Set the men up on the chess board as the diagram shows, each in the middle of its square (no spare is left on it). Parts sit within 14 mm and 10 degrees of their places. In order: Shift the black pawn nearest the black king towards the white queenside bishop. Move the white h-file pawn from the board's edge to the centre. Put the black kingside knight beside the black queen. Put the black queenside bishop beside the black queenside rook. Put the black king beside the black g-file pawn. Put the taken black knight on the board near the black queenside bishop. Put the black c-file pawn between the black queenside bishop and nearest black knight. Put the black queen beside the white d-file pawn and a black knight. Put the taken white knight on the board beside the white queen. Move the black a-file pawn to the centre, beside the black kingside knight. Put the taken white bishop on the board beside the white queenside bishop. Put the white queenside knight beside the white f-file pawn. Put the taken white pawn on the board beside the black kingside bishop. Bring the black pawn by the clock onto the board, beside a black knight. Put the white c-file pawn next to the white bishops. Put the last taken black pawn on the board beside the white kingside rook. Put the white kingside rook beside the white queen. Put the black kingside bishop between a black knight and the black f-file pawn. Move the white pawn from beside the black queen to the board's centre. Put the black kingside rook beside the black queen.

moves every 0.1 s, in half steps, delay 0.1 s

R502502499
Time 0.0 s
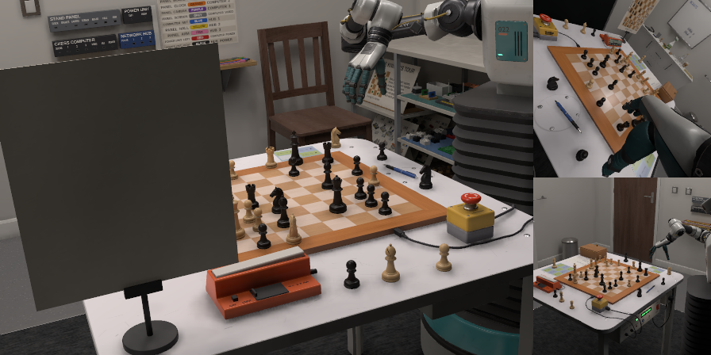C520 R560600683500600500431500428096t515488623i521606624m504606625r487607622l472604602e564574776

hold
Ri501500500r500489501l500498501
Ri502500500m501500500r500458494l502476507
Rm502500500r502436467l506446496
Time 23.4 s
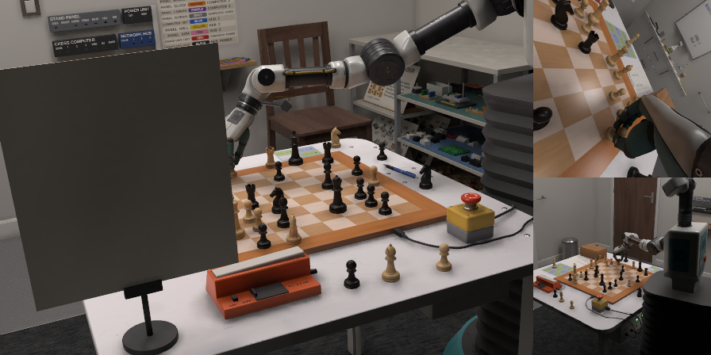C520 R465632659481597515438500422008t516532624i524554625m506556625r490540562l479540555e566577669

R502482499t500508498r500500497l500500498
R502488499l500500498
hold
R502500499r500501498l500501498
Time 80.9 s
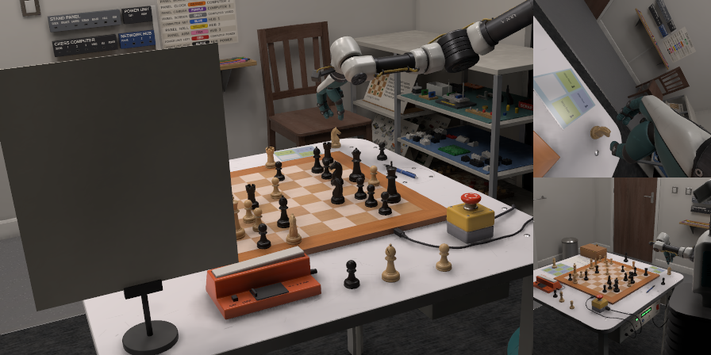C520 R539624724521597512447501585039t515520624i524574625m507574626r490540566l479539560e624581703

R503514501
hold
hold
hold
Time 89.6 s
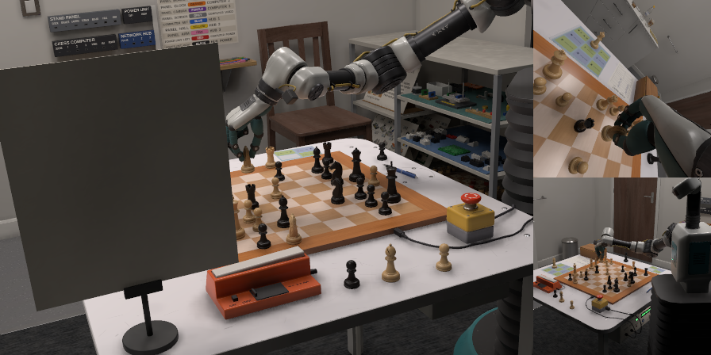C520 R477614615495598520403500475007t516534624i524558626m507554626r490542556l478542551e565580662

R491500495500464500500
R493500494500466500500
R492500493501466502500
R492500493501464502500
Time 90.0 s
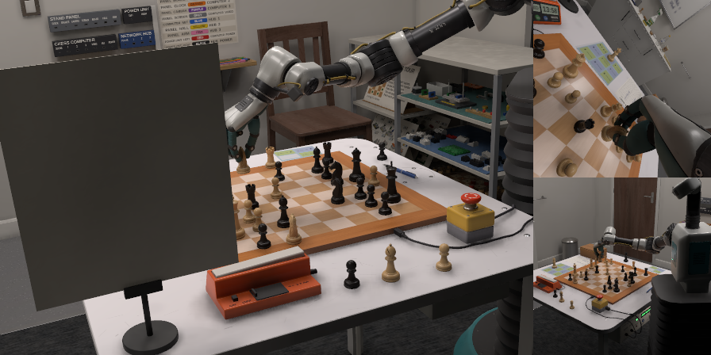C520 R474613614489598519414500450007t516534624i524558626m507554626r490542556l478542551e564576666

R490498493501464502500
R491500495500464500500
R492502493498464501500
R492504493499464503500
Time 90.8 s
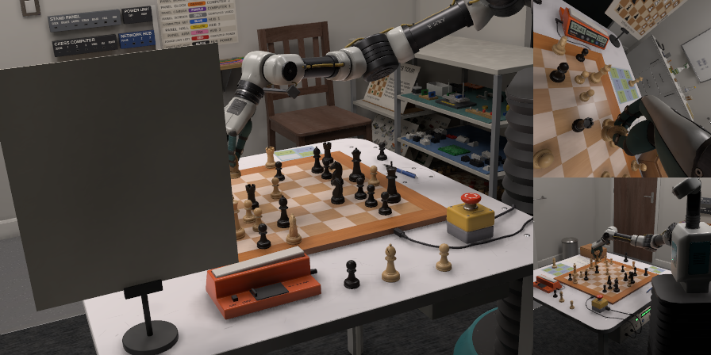C520 R469617610479597511454500411007t516534624i524558626m507554626r490542556l478542551e561573660

R497556497501478502500
R498560496501486502500
R501552497501492502500
R502536499
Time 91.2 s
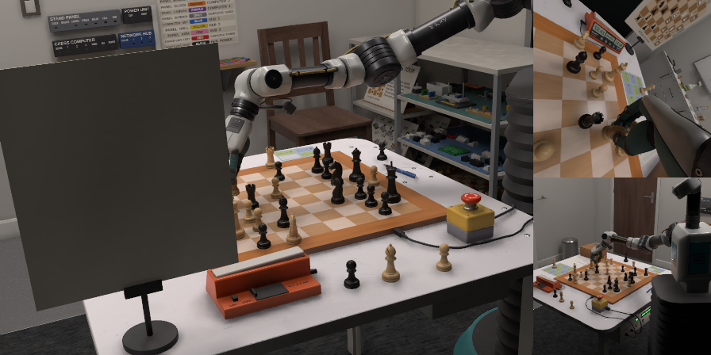C520 R468629610478597508467500406007t516534624i524558626m507554626r490542556l478542551e560574650

R503522501
R503514501500500500500
hold
hold
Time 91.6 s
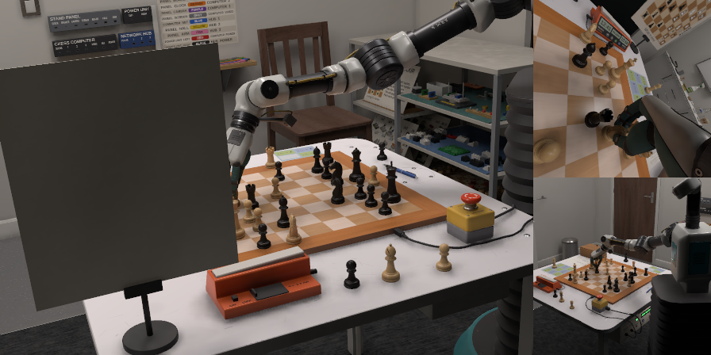C520 R467633610477597508468500405007t516534624i524558626m507554626r490542556l478542551e560574648

R504504498t500507498i500497499m499496498
Rt500502500i500499500m500499500
R503504501t500499500i500501500m500501500
R503504501t500497500i500504500m500504500
Rt500495500i500505500m500505500
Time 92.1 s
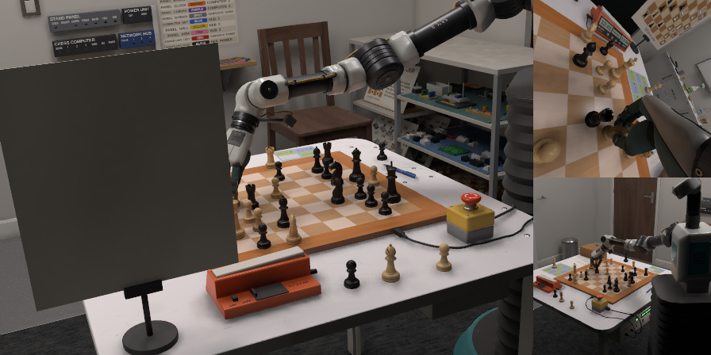C520 R467633610477597508468500405010t515532625i524559626m507555626r490542556l478542551e560574647

Rt500486499i500515499m500518499r500500503l500499504
Rt500489500i500511500r500499504l500499503
R502496499t500499500i500502500m500506500r500498507l501498506
R504482498t500495500i500506500m500508500l501499503
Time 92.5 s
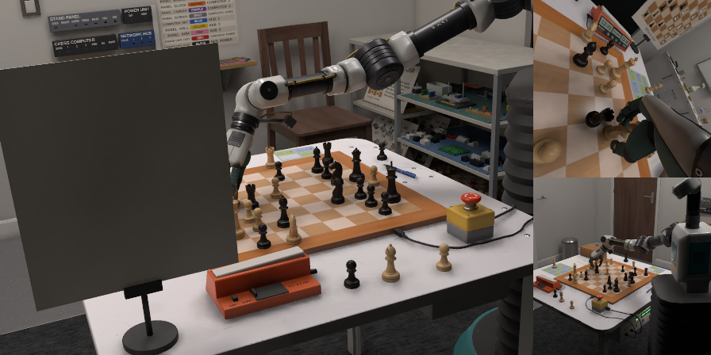C520 R467633610477597508468500405035t515521624i524571625m507571625r490542559l478541554e560574647

R505464496r500500504l500500503
R508444488500502500500r500500502l500500502
R512430473500504500500r500500502
R520428447500508500500
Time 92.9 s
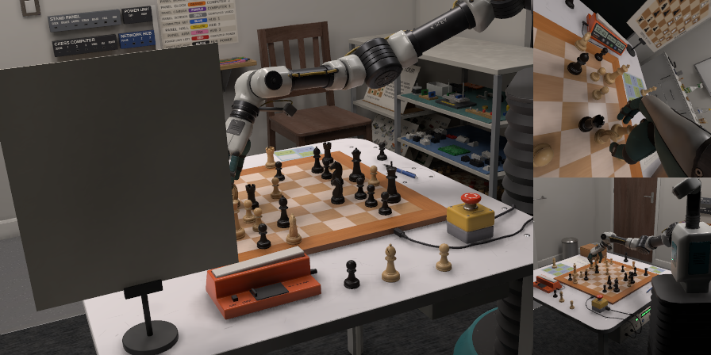C520 R468624607477597508467500406044t515518624i524576625m507576625r490541564l478540558e560574651

R525436425500514500500r500500502l500500501
R532456406500516500500
R533474397500518500500
R535488394500518500500
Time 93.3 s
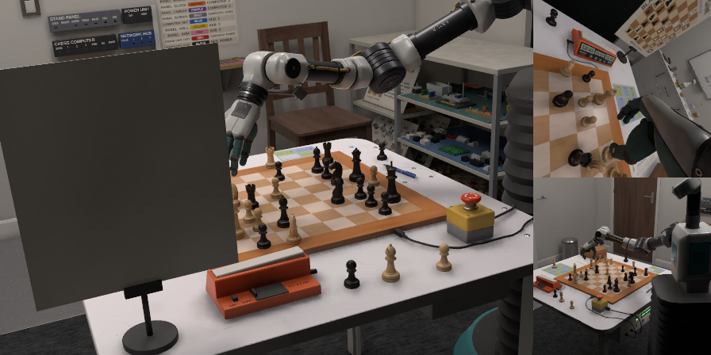C520 R474612588479597511456500410044t515517624i524576625m507577625r490540566l478540559e563578642

R537498393501518502500
R537508393501518502500
R536518396500518500500l501499501
R531536405500516500500
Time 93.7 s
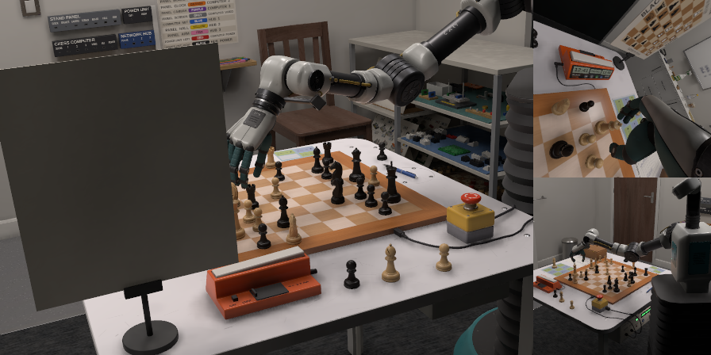C520 R481612567480597513445500416044t515517624i524576625m507577625r490540566l478540559e568580626

R528552417501514502500
R521552444501510502500
R513542475
R504532494
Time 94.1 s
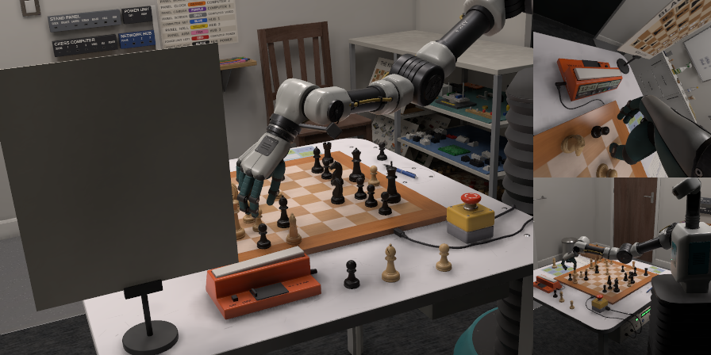C520 R485623552482597515438501422045t515517624i524576625m507577625r490540567l479539560e575577608

R504522498
R503510501
hold
hold
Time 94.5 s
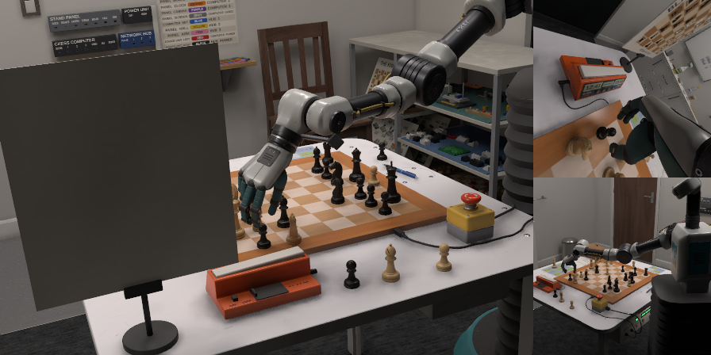C520 R486626552481597515438500422045t515517624i524576625m507577625r490540567l479539560e575577607

hold
hold
R503514501t500505500i500495500m499495500
R503528501
R503530501t500505500
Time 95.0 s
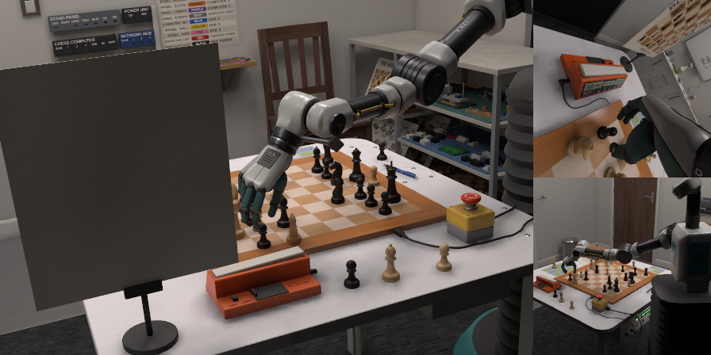C520 R486628552481597515438500422040t515519624i524574625m506574625r490540567l479539560e575577607

R503524501t500504500i500495500m500495500
R503516501t500504500
R503510501t500504500i500496500m500495500
R502506499t500504500i500495500m500495500
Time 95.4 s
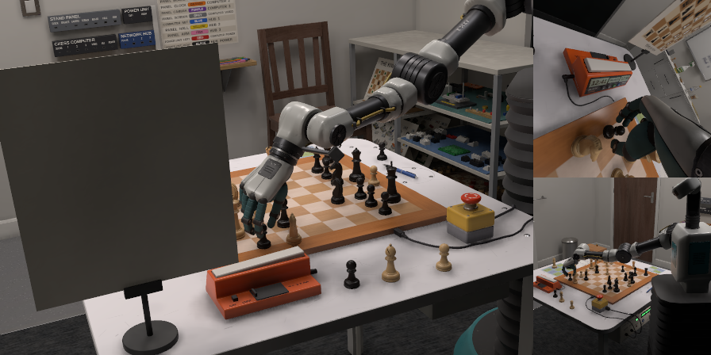C520 R486633552481597515438500422030t515524624i524568625m506569625r490540567l479539560e576576606

Rt500504500m500495500
R502502499t500504500i500495500m500495500
R503502501t500505500i500495500m500495500
Rt500504500i500495500m500495500
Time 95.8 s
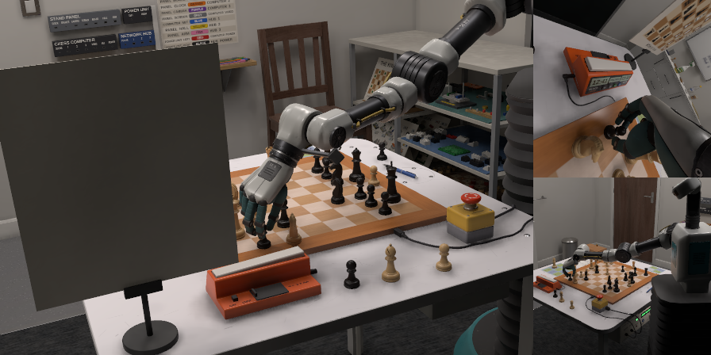C520 R486634552481597515438500422018t515529624i524562625m506562625r490540567l479539560e576575605

Rt500504500i500495500m500495500
Rt500505500i500495500m500495500
R501498502t500501500i500498500m500499500
R501496502t500505498i499499499m500498499r500500499l500500499
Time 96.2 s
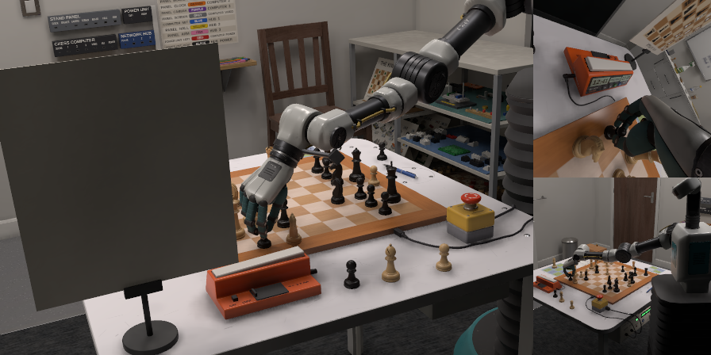C520 R486634552481597515438500422011t515532625i524558626m506558626r490540567l479539560e576575605

R502494499t500510496i499497498m500496497r500500497l500500498
R502486499t501514496i499495498m500494497l501500497
R503478501t501512496i499495498r500500497
R503478503r500500497l501501497
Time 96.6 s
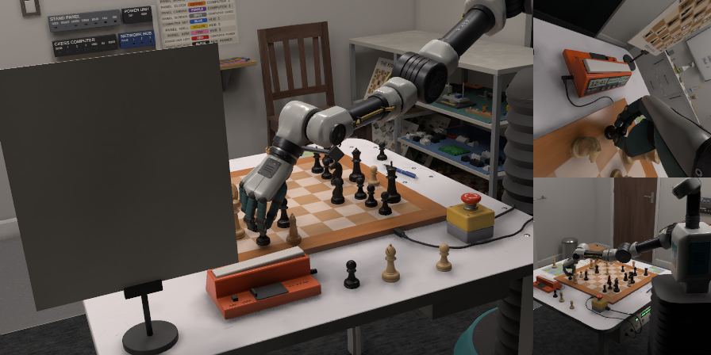C520 R486631551481597515438500422009t516534624i524558625m506558625r491540564l479539558e576575606

R503482501i498495498
R503488501r500500497l500500498
Rr499500497l500500498
R501500502
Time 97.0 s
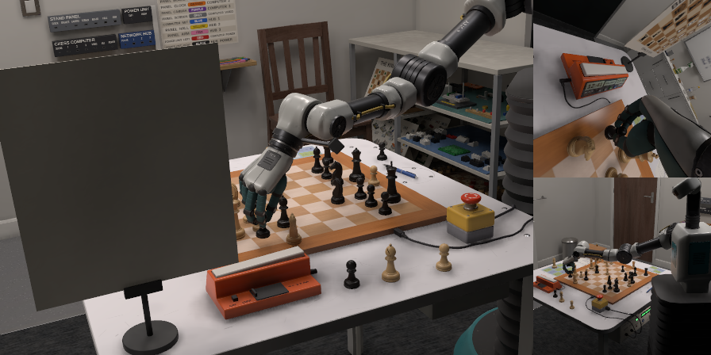C520 R486628552481597515438500422009t516534624i523558625m506558625r491540561l479539555e576577607

Rr500501497l500501498
hold
R503496501
R503480503t500510497r499501498l500501499
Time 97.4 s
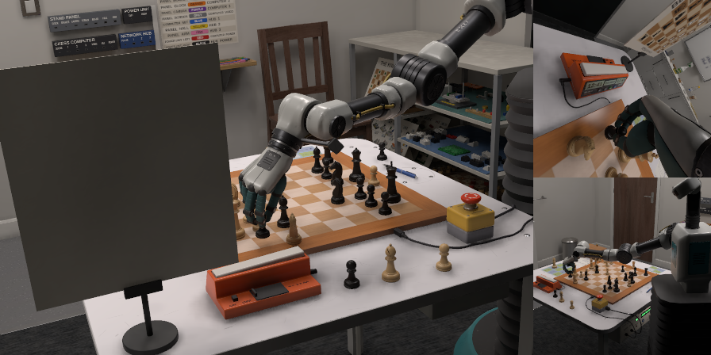C520 R486628552481597515438500422009t516534624i523558625m506558625r490541558l479540553e575576607

R505462506500504500500
R509444520500510500500
R517436536500514500500i500495499r500501499l500501499
R526442556500522500500
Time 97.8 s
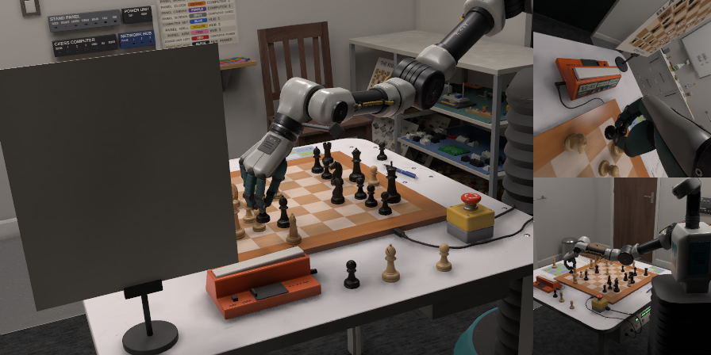C520 R487617556482597516433500426009t515534624i523558625m506558625r490542556l478541552e575582613

R533454573500530500500
R535470581500536500500
R536482585502538499500
R537494586502536499500
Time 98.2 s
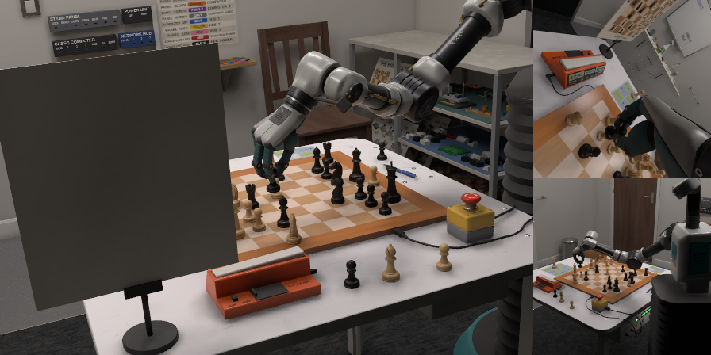C520 R493610570485597519419499441009t515534624i524557625m506558625r490542556l478542551e575589624

R537498586501536497500
R537502586501536497500
R536508585500536500500
R535518587502538499500
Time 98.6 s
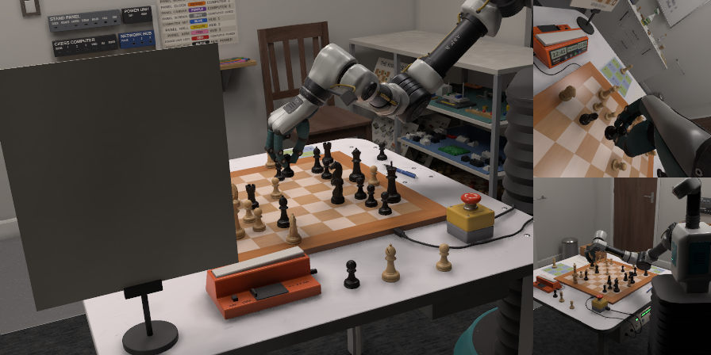C520 R502610591491597522405499468009t515534624i524557625m506558625r490542556l478542551e575595647

R534530585501538497500
R533550577501534497500
R528568566502528499500m499493497r500501500
R519576546500520500500
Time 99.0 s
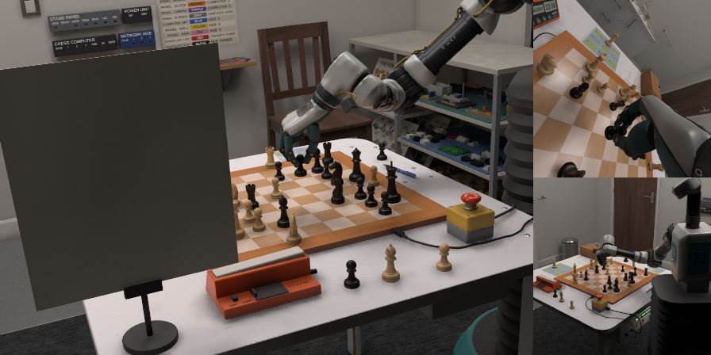C520 R509620607498597524400500492009t515534624i524557625m506558625r490543556l478542551e576594664

R512572527500512500500
R508558512
R504538505
R501522502
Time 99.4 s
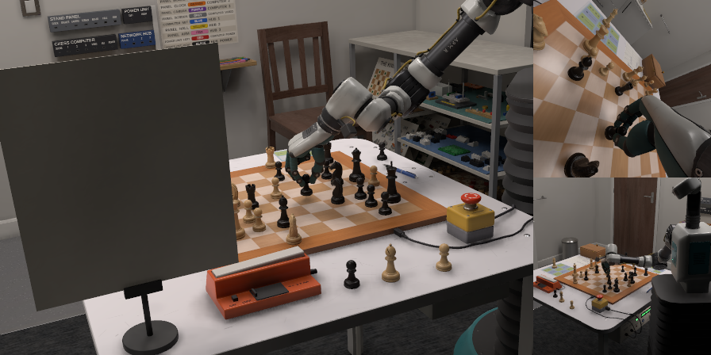C520 R511632611499597524400500497009t515534624i524557625m505558625r490543556l478542551e581598667

R503514501
R502508499
hold
hold
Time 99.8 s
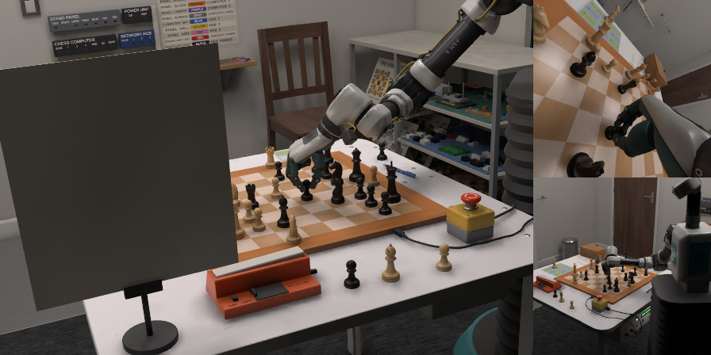C520 R511634611499597524400500497009t515534624i524557625m505558625r490543556l478542551e582599667

hold
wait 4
R501502497t500505499i499498499m500497499
Rt499500500i500499500m500499500
R502504499t500498500i500502500m500502500
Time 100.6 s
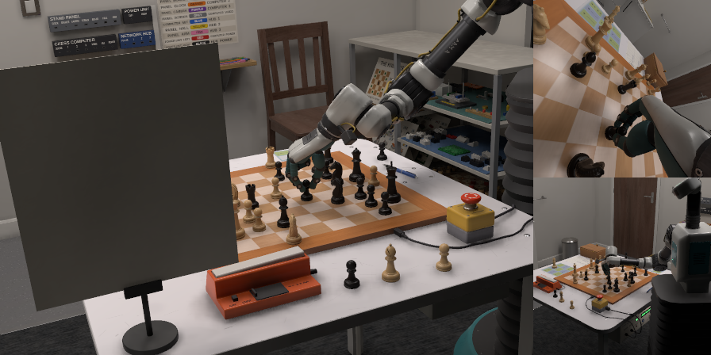C520 R511634611499597524400500497010t515533624i524557625m505558625r490543556l478542551e582599666

Rt500496500i500505500m500504500
Rt501491500i501513500m500512500r500499502l500499501
Rt500490500i500513500m500513500r500500504l500500503
Rt500495500i500508500m501508500r500499505l500499504
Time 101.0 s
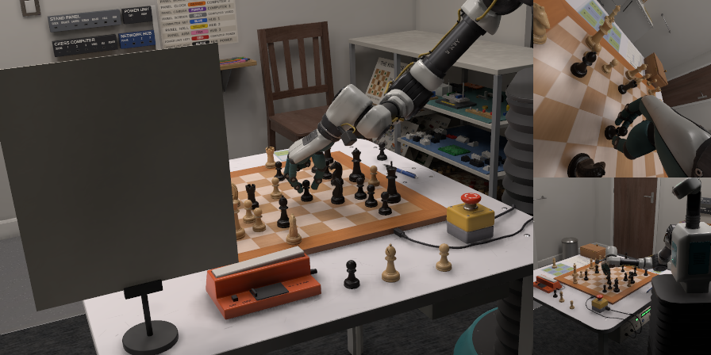C520 R511634611499597524400500497028t515525624i525568625m505568625r490542558l478541552e582599666

R502498499t500497500i499504500m501504500r500497505l501497504
R500484500500502500500t500494500i499506500m501506500r500497504l501498505
R498466495498502501500r500498503
R495454478494504501500r500500502
